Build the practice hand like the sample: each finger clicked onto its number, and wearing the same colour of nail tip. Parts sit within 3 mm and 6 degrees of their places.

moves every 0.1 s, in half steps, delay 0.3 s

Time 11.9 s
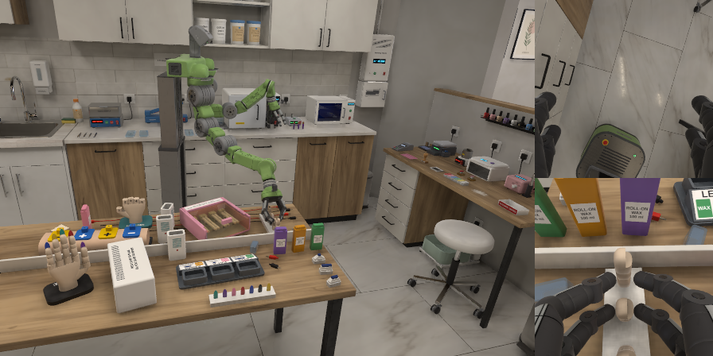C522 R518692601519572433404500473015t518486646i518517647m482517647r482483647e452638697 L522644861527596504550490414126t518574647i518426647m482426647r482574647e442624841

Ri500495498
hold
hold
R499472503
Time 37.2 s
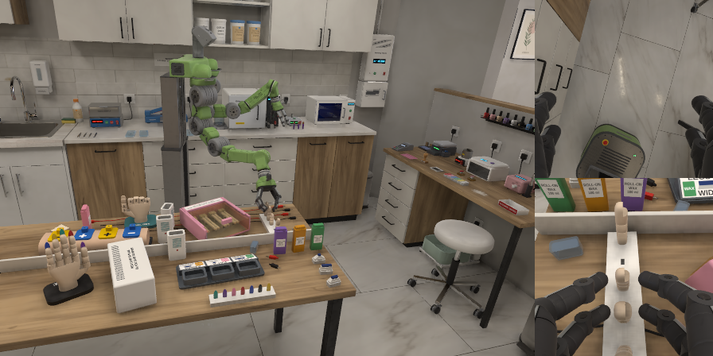C522 R512689622519572433404500472029t519478647i518522647m482523646r482478647e441646714 L528644860527596504549490413126t518574647i518426647m482426647r482574647e447624842

R496496502500502500500t500503500i500497500m500498500r500503500
Rt500505500i500494500m500492500r500505500
Rt500505500m500490500r500505500
Rt500505500i500494500m500495500r500505500
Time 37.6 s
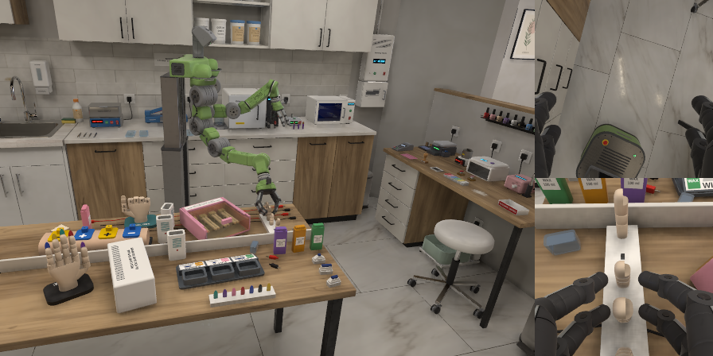C522 R512692622519572433404500472029t519478647i518522647m482523646r482478647e441647714 L528644860527596504549490413126t518574647i518426647m482426647r482574647e447624842

Rt500505500i500495500m500496500r500505500
Rt500501499i500498499m500498499r500502499
R498498501t500503498i500494497m500493497r500507497
Rt500504498i500492496m500489496r500510496
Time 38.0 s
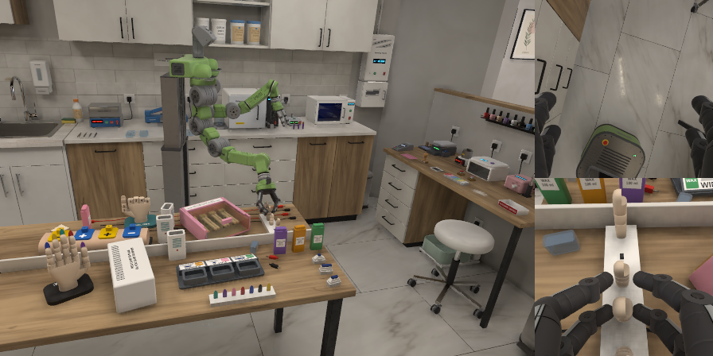C522 R512692622519572433404500473017t519483647i518516647m482515647r482482647e442647714 L528644860527596504549490413126t518574647i518426647m482426647r482574647e447624842

hold
hold
hold
hold
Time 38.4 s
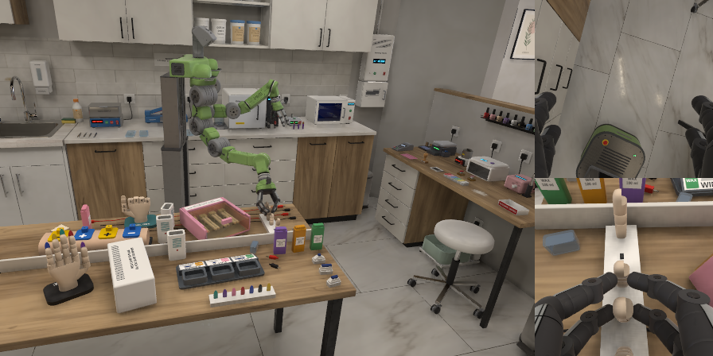C522 R512692622519572433404500473006t519488645i518510644m482514646r482484646e442647714 L528644860527596504549490413126t518574647i518426647m482426647r482574647e447624842

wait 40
R498470501
R498440501
R500402504499496498500
R500384512500488500500
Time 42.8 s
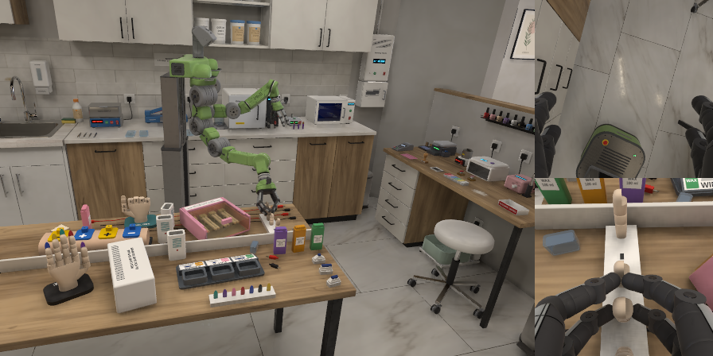C522 R512692622519572433404500473000t519490644i518506643m482514646r482484646e442647714 L528644860527596504549490413126t518574647i518426647m482426647r482574647e447624842

R508388532500462500500
R516412555503434501500
R520442569500416500500
R524462573500410500500
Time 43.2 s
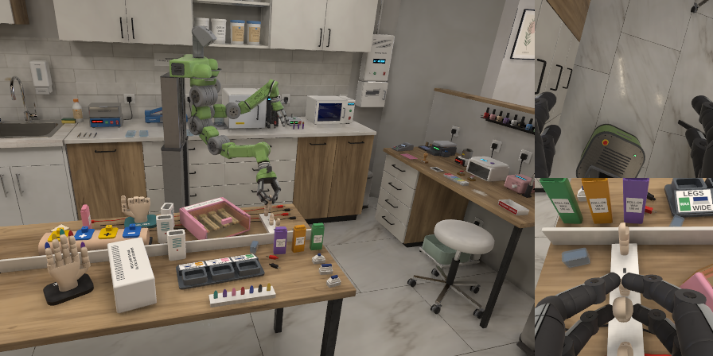C522 R512675623522571433405500469000t519490644i518506643m482514646r482484646e441643714 L528644860527596504549490413126t518574647i518426647m482426647r482574647e447624842

R527476574500410500500
R530476575502408499500
R530478575502408499500
R529476573502408499500
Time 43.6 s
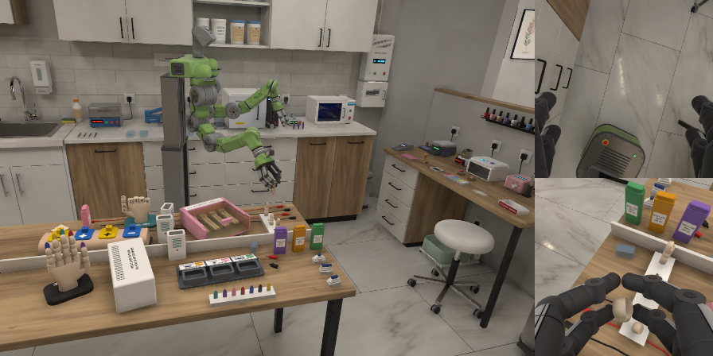C522 R517662636551572453433499426000t519490644i518506643m482514646r482484646e434641718 L528644860527596504549490413126t518574647i518426647m482426647r482574647e447624842

R529476573502408499500
R529476573502408499500
R528474571502408499500e554458441
R528476571502408499500
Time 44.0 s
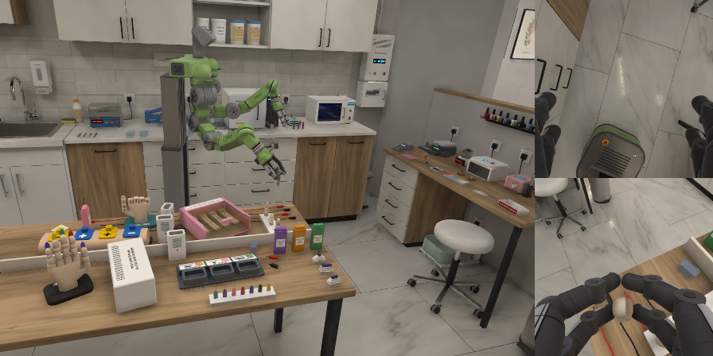C522 R524657652569572493490499400000t519490644i518506643m482514646r482484646e435638713 L528644860527596504549490413126t518574647i518426647m482426647r482574647e447624842

R525478566502414499500
R523480558502424499500
R516482546500442500500
R511486533500460500500
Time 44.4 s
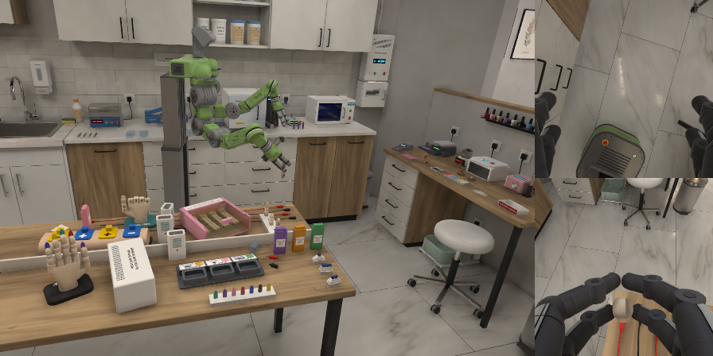C522 R530652668560572536552499414000t519490644i518506643m482514646r482484646e445630702 L528644860527596504549490413126t518574647i518426647m482426647r482574647e447624842

R503492519500480500500
hold
hold
hold
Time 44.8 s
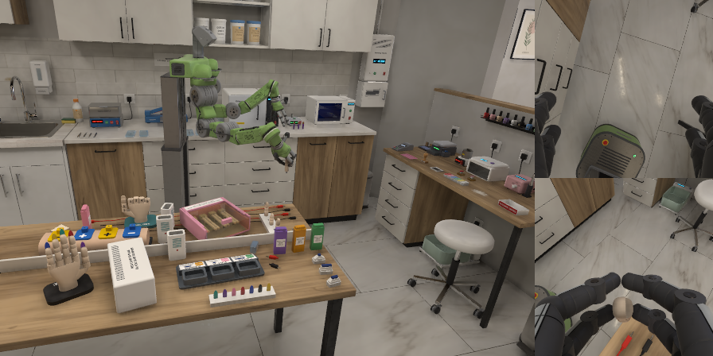C522 R534649678539572557583499444000t519490644i518506643m482514646r482484646e456619696 L528644860527596504549490413126t518574647i518426647m482426647r482574647e447624842

hold
R498498501
B495498494
B487495483
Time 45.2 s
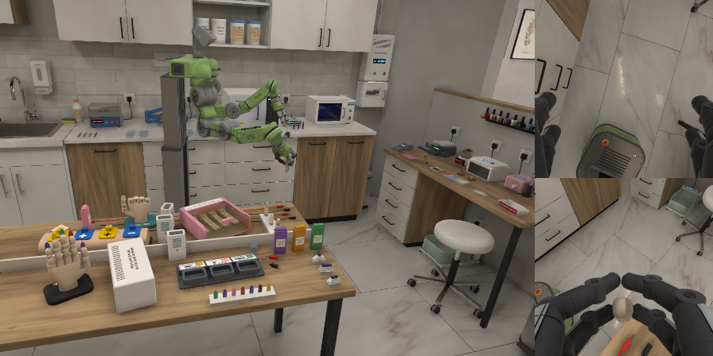C522 R534649679538572559584499446000t519490644i518506643m482514646r482484646e456618696 L528644860527596504549490413126t518574647i518426647m482426647r482574647e447624842

B477492469
B468489456
B460486445
B453483436
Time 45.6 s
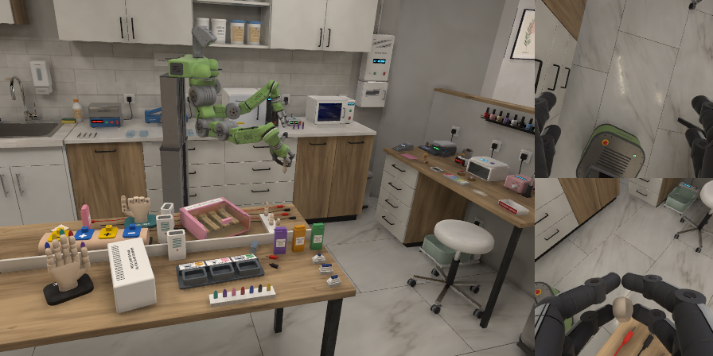C522 R529649674539572557583500444000t519490644i518506643m482514646r482484646e453618694 L528645855526596502546490412126t518574647i518426647m482426647r482574647e446624840

B447482429
B443481423
B441481420
B440481419
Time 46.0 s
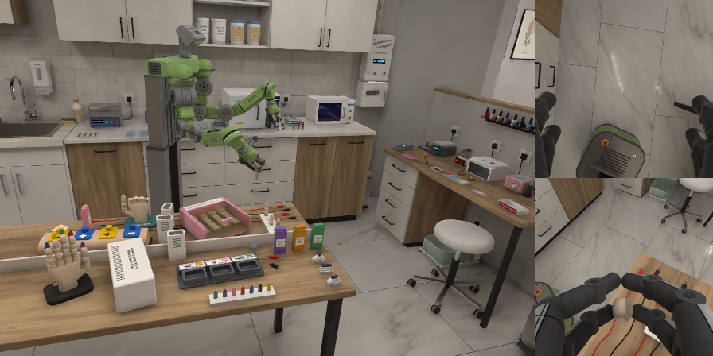C522 R491649647548572550572499431000t519490644i518506643m482514646r482484646e423618681 L520644826527596498531490406126t518574647i518426647m482426647r482574647e438624826

B440481420
B443482423
B448483429
B454485437
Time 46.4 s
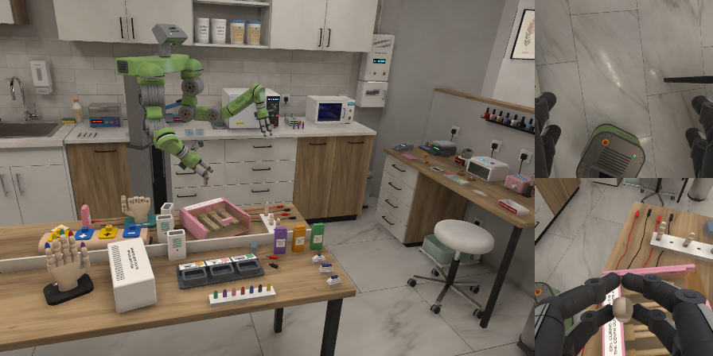C522 R433649621558572538555500416000t519490644i518506643m482514646r482484646e376618669 L502644788526596493509490401126t518574647i518426647m482426647r482574647e423624807

B460486446
B469489457
B478492470
B488495483
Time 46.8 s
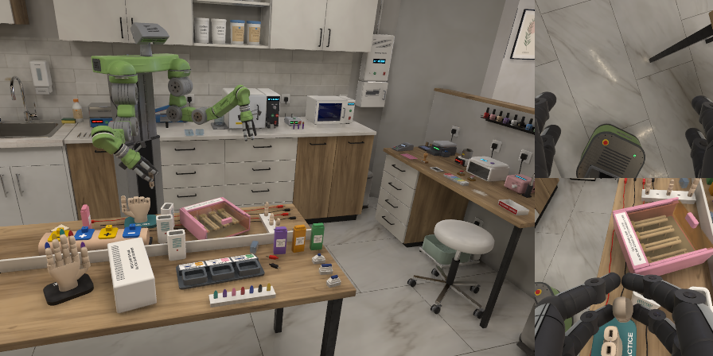C522 R379649610565571526537499407000t519490644i518506643m482514646r482484646e331618668 L480644761524596488490490401126t518574647i518426647m482426647r482574647e406624794

hold
hold
hold
hold
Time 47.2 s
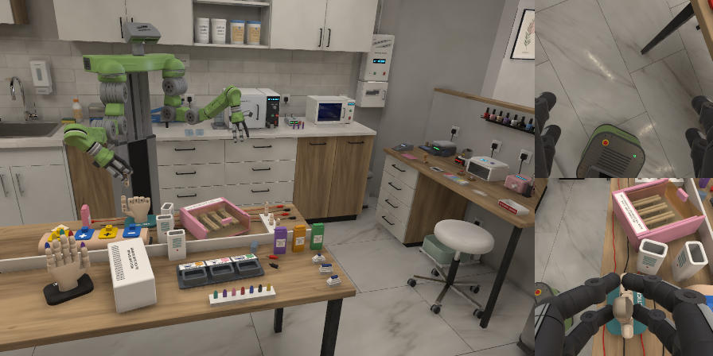C522 R358649608567571520530499405000t519490644i518506643m482514646r482484646e311618671 L470643751523596486482490402126t518574647i518426647m482426647r482574647e397624789

hold
hold
hold
hold
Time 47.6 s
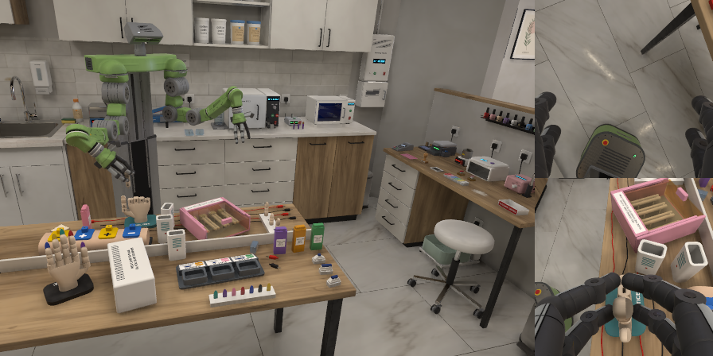C522 R360649608566572521530500405000t519490644i518506643m482514646r482484646e311618671 L472644751522596486482490402126t518574647i518426647m482426647r482574647e397624788

hold
hold
hold
hold
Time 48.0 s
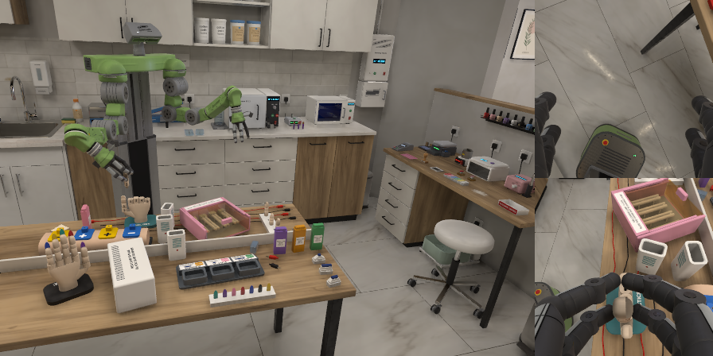C522 R359649608567572521530499405000t519490644i518506643m482514646r482484646e311618671 L470644751523596486482490402126t518574647i518426647m482426647r482574647e397624789

hold
hold
R499498503
hold
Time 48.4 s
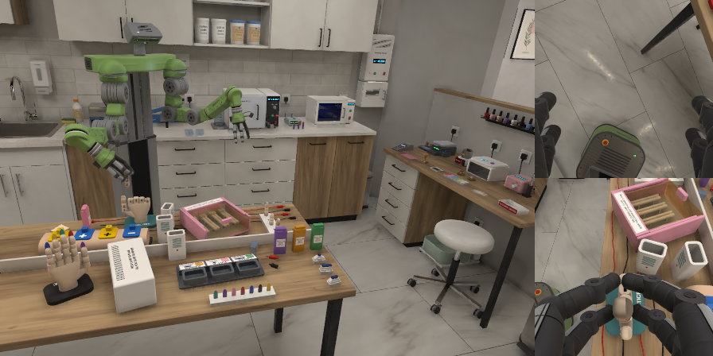C522 R359649608567572521530499405000t519490644i518506643m482514646r482484646e311618671 L471644751523596486482490402126t518574647i518426647m482426647r482574647e397624789

R501504502
R504520503
R508534502
R508542502501500502500
R508538502
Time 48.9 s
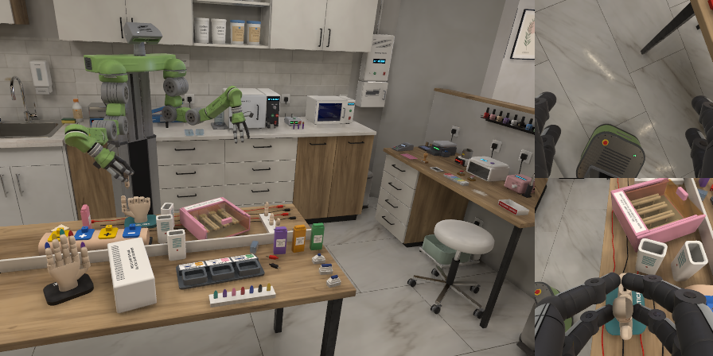C522 R359650608567572521530499405000t519490644i518506643m482514646r482484646e311619671 L471644751523596486482490402126t518574647i518426647m482426647r482574647e397624789

R504532503
R502522504
hold
hold
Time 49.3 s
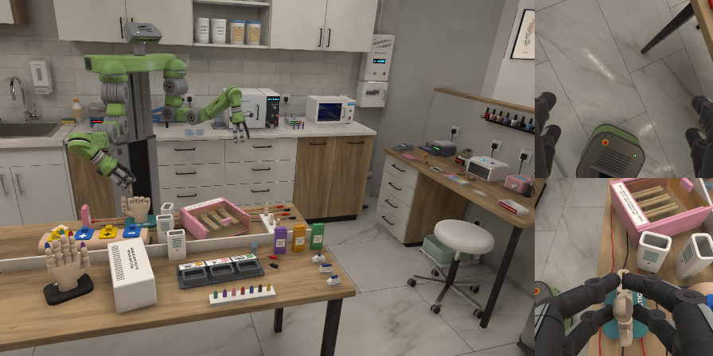C522 R361658608566572521530500405000t519490644i518506643m482514646r482484646e312623671 L471644751523596486482490402126t518574647i518426647m482426647r482574647e397624789

hold
hold
R499500503
R496504502
R497506504
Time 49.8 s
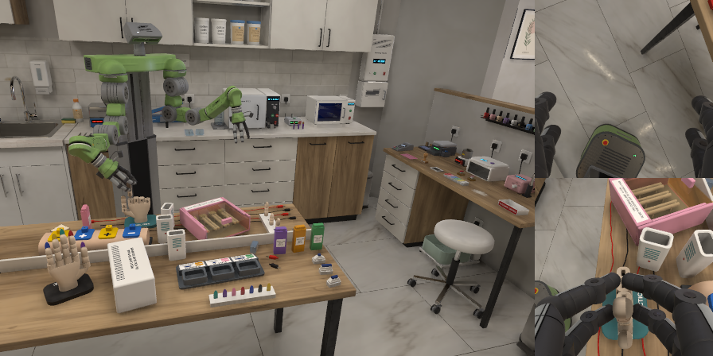C522 R361660608566572521530500405000t519490644i518506643m482514646r482484646e312624671 L471644751523596486482490402126t518574647i518426647m482426647r482574647e397624789

R499506503
R499506503
R499504503
hold
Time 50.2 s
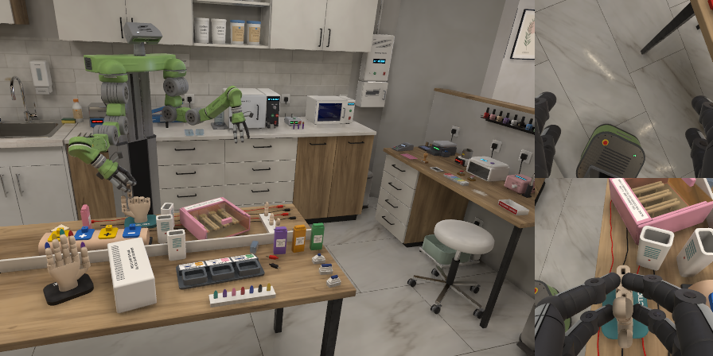C522 R361662608566572521530500405000t519490644i518506643m482514646r482484646e311625671 L471644751523596486482490402126t518574647i518426647m482426647r482574647e397624789

hold
hold
R499502503
R499506503r500509497
Rt500497501i500504502m500495498r500505498
